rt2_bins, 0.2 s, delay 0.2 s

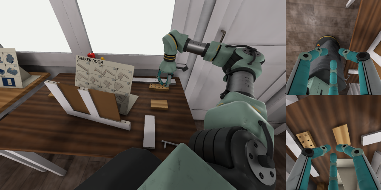R 404 -501 159, 0 0 -100, 4 100 0, 17, tips 0 -17 147, 14 8 147, -14 8 147. L 382 258 338, 0 1 -100, 99 -17 0, 32, tips 0 24 146, 21 -12 146, -20 -11 146. Base. Head -40 42. Camera 88 -55 542, 56 -48 -67, -65 -76 0

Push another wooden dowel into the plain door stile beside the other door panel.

0 144 99 106 128 128 129 225 128 128 128 128 128 128 128 128 128 128 128 128 128 128 128 198 128 128 128 128 128 128 128 128 128 128 128 128 128 128
